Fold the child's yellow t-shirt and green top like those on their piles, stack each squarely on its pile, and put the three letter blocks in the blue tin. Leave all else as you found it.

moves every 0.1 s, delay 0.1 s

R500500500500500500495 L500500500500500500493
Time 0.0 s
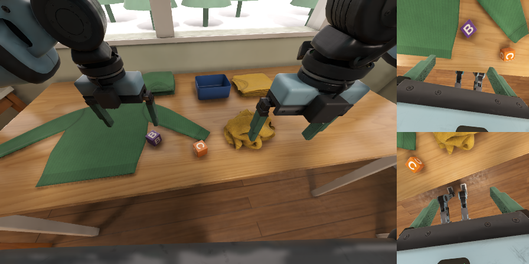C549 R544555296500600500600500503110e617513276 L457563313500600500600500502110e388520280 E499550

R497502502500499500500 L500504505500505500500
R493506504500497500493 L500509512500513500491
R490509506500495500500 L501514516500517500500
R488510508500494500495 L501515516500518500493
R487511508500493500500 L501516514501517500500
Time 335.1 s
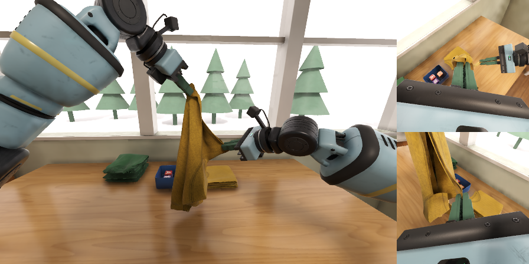C514 R522539359440542569558463573003e615543280 L493495355549561562559528425002e427517283 E497515

R506490497501501487500e494480501 L490503498502502511500
R504489497501501487500e494479501 L490503498502501511500e498492496
R504489497500500487500 L490503498502501511500
R504489497500500486500 L490502498502502511500
R503489497500500486500 L490504498502502511500
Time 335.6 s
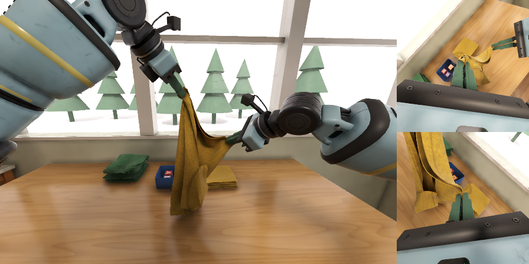C514 R525534358453554570547449572003e611533281 L487497354538568563550542424002e426514282 E497515

R503486497500500487500 L489504498502502511500
R502485496500500487500 L489504497501502512500
R502484496500499486500 L489505497501502512500
R503483496500499486500 L489505497502502512500
R503482496500499486500 L488506498502502513500
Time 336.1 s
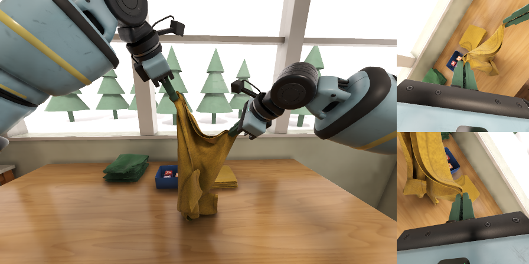C514 R526526356466564569533439572003e606525282 L482499352526573563537553424002e426513281 E497515

R502481496500499486500 L489506497502502513500
R502480496499499486500 L489506496501502513500
R503479496499498485500e482476497 L489506496501502513500
R503478495499498485500 L489506497502502514500
R502478495499498486500 L488506497502502514500
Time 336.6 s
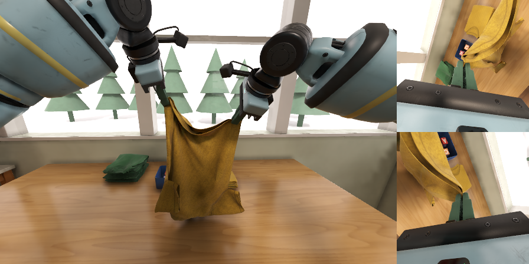C514 R528514353485572568512433573003e595512281 L475503351508575565518563425002e423512280 E497515

R502478496499498486500 L488507496501502514500
R502478496500498486500 L489507496501503513500
R501486497500499491500 L493504498500502508500
R500495499 L498501500500500503500
L501500500
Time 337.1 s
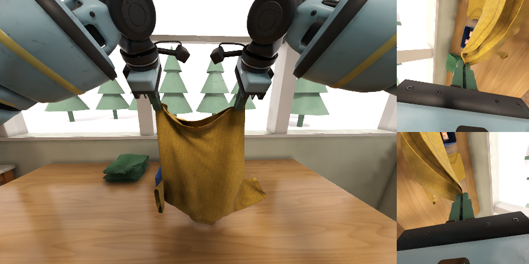C514 R528506352497574567497433574003e587505280 L471506349497575566504566425002e421512279 E497515

hold
hold
hold
hold
hold
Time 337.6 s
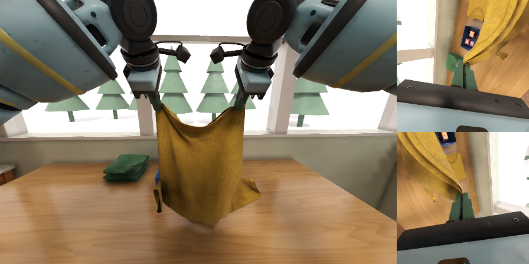C514 R528506352497574567497433574003e587505280 L471506349497575566504566425002e421512279 E497515

hold
hold
hold
hold
hold
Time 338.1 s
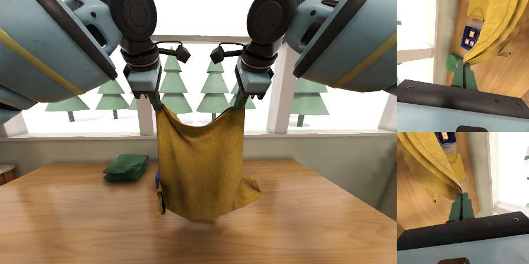C514 R528506352497574567497433574003e587505280 L471506349497575566504566425002e421512279 E497515

hold
hold
hold
hold
hold
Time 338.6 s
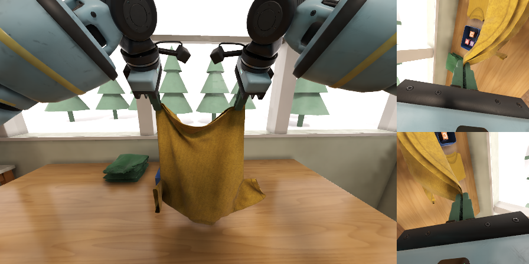C514 R528506352497574567497433574003e587505280 L471506349497575566504566425002e421512279 E497515

hold
hold
hold
hold
hold
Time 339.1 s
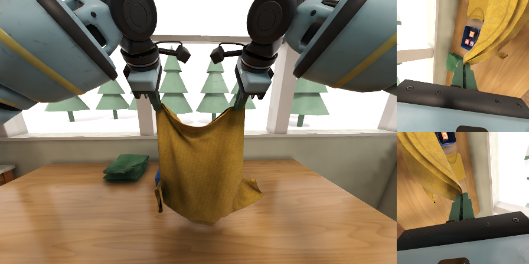C514 R528506352497574567497433574003e587505280 L471506349497575566504566425002e421512279 E497515

hold
hold
hold
hold
hold
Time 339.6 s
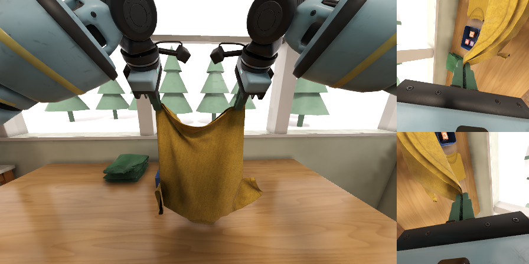C514 R528506352497574567497433574003e587505280 L471506349497575566504566425002e421512279 E497515

hold
hold
hold
hold
hold
hold
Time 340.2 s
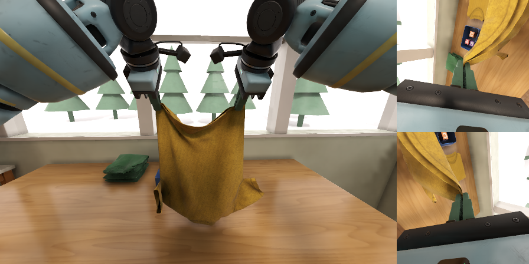C514 R528506352497574567497433574003e587505280 L471506349497575566504566425002e421512279 E497515

hold
hold
hold
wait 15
R502499500 L498499500
R504498500 L496497500
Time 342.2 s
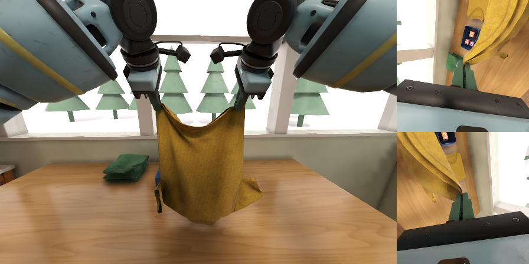C514 R528506352497574567497433574003e587505280 L471506349497575566504566425002e421512279 E497515

R506497500 L494496500
R507497501 L494497499501501500500
R507496501 L494497499
R506496501 L494497500
R506497500 L494497500
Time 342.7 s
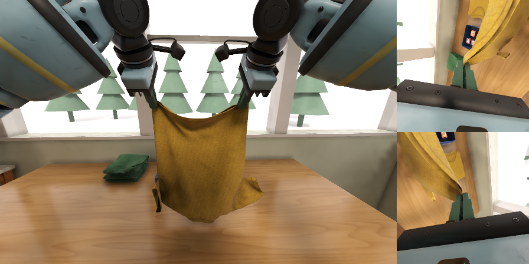C514 R532504352497574567497433574003e589505279 L468504349497574567503567426002e419511278 E497515

R505498500500499499500 L495497500
L497498500
R501500500500500500500
R500500500
hold
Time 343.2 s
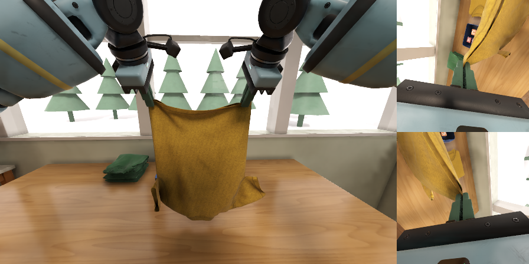C514 R533503352497574567496433574003e589505279 L466503349497574567503567426002e418511278 E497515

hold
hold
hold
hold
hold
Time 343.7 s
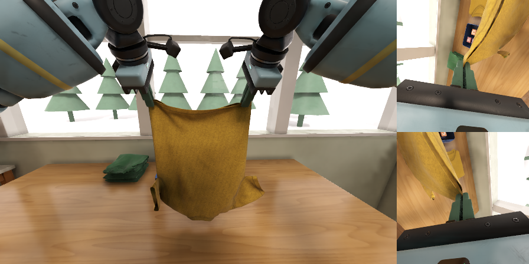C514 R533503352497574567496433574003e589505279 L466503349497574567503567426002e418511278 E497515

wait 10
B502501506
B506502516
B510504527
B514505538
B517507548
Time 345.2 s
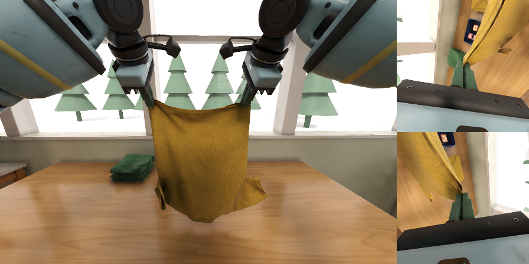C514 R533503352496574567497433574003e587505281 L466503349497574567503567426002e416511278 E497515

B520508557
B523510564
B525511569
B526512574
B527512577
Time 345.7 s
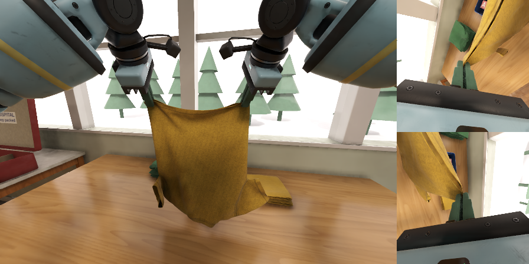C514 R533503352496574567496433574003e586505283 L466503349497574567503567426002e414511277 E497515

B527512578
B527512577
B526511574
B524510570
B522510564
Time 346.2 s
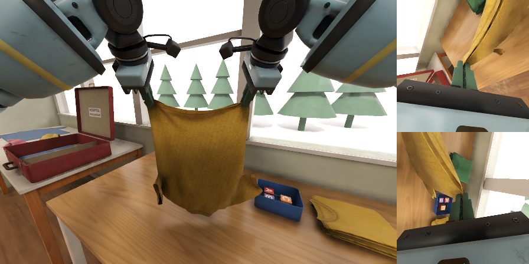C514 R533504352497574567496433574003e586505282 L466503349497574567503567426002e415511277 E497515

B520509558
B518507549
B515505540
B510504529
B506503518
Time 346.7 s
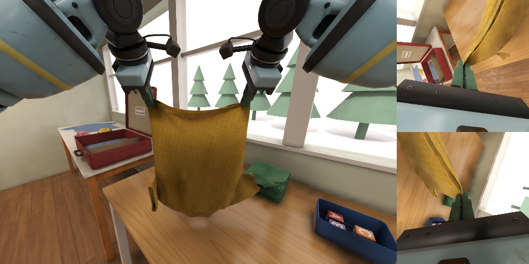C514 R533504352497574567496433574003e588505279 L466503349497574567503567426002e417511277 E497515

B503501507
hold
hold
hold
hold
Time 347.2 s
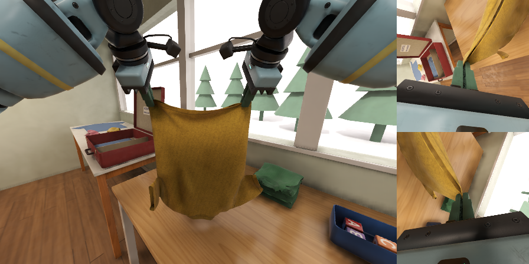C514 R533503352496574567497433574003e589505279 L466503349497574567503567426002e418511278 E497515

hold
hold
hold
hold
hold
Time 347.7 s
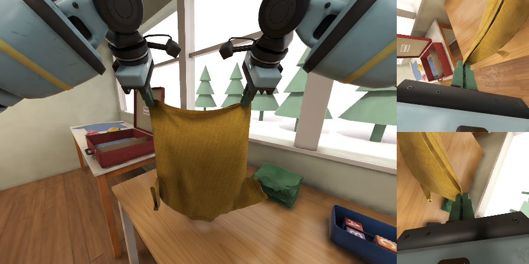C514 R533503352497574567496433574003e589505279 L466503349497574567503567426002e418511278 E497515

hold
hold
hold
hold
hold
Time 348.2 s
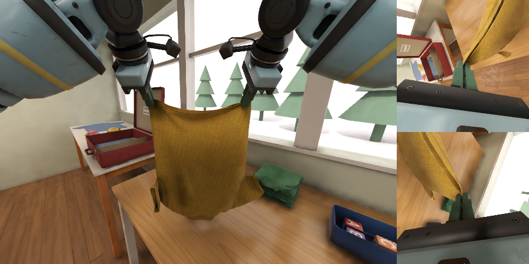C514 R533503352497574567496433574003e589505279 L466503349497574567503567426002e418511278 E497515

hold
hold
hold
hold
hold
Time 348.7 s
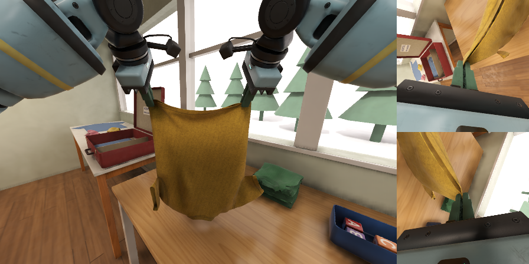C514 R533503352497574567496433574003e589505279 L466503349497574567503567426002e418511278 E497515

hold
hold
hold
hold
hold
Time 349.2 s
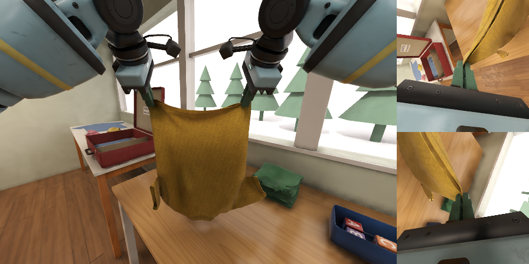C514 R533503352497574567496433574003e589505279 L466503349497574567503567426002e418511278 E497515

hold
hold
hold
hold
hold
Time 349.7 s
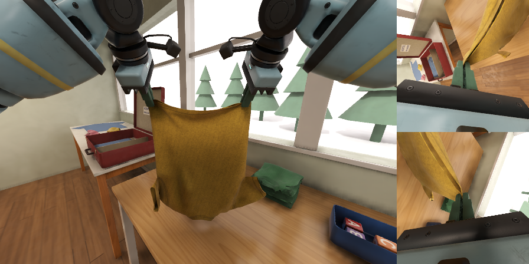C514 R533503352497574567496433574003e589505279 L466503349497574567503567426002e418511278 E497515

hold
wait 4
R503500501500498499500 L505500496500498498500
R505500503500495498500 L510500492500495496500
R507500504500494498500 L513500490500494496500
R508500505500493497500 L514499490501493496500
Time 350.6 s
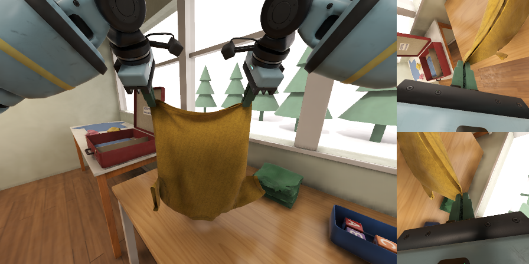C514 R534503353495574567493433574003e590505279 L468503347497574567507567426002e419511278 E497515

R509499505500492497500 L515499489501493495500
R509499504500492497500 L516500487500493494500
R509499505500492497500 L517500487500492493500
R509500505500491497500 L519499486500492494500
R510500506500491496500 L519499486500491494500
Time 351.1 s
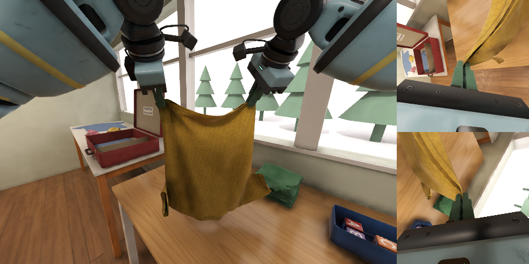C514 R539503356490575565479434572003e593507279 L476503341495574567524566429002e423510279 E497515

R511500506501491496500 L519500485501491493500
R510500506501491496500 L519500485501491493500e510492496
R510500506500490496500 L520500485500491493500e510487493
R511499505500490496500 L520499485500491493500e513489495
R511499505500491496500 L520500485500491493500
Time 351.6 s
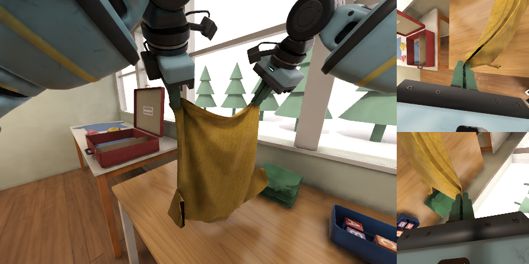C514 R545503359483576563459437566003e596509279 L488503332493574567546562436002e431505277 E497515

R511500506500491496500 L520500485500491493500
R510500506500490497500 L519500486501491493500
R510500505500491497500 L518500486501491494500
R510500505500491496500 L518500486500492494500e514492494
R509500505500491496500 L517500487500492494500e512488491
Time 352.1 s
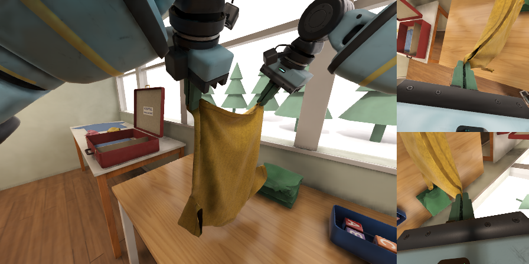C514 R550503362478577560446439558003e596510280 L498503325491574567562556446002e439504276 E497515

R509500504501492497500 L516499487501492494500e512491492
R509499504501493497500 L516499488501493494500e513495495
R509499504500493497500 L515500489500494495500
R506499504500494497500 L513500490500494496500
R505500503500495498500 L510500492501494496500
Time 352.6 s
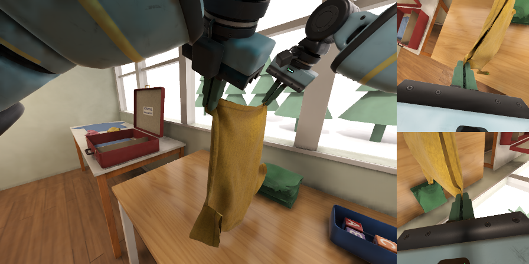C514 R556503365474579556433444548003e594510280 L507503317489575565576549456002e447500273 E497515

R503500502500497499500 L506500495
L502500498
hold
hold
hold
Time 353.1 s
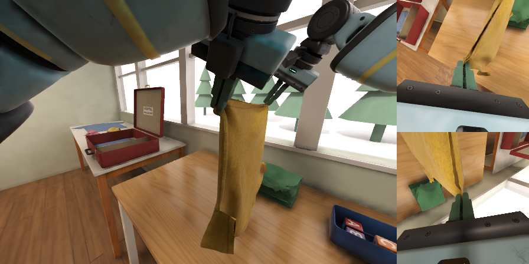C514 R557503365473579555430445546003e594510281 L510503315489575566579547460002e449499272 E497515

hold
hold
hold
hold
hold
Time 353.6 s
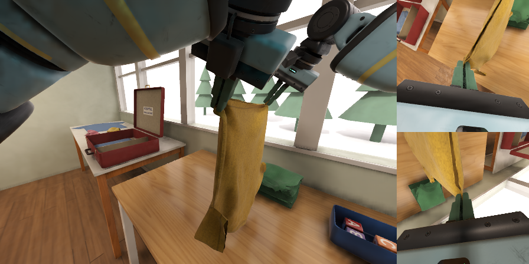C514 R557503365473579555430445546003e593510281 L510503315489575566579547460002e449499272 E497515

hold
hold
hold
hold
hold
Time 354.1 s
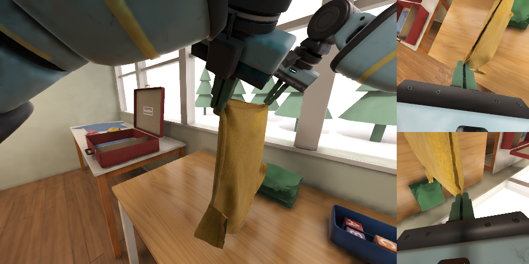C514 R557503365473579555430445546003e594510281 L510503315489575566579547460002e449499272 E497515

hold
hold
hold
hold
hold
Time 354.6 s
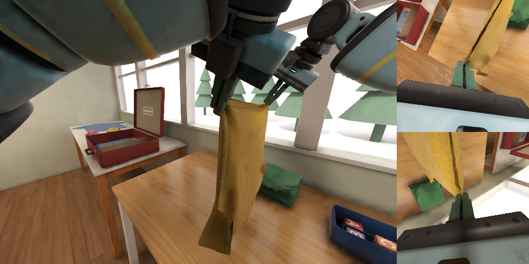C514 R557503365473579555430445546003e594510281 L510503315489575566579547460002e449499272 E497515

hold
hold
hold
hold
hold
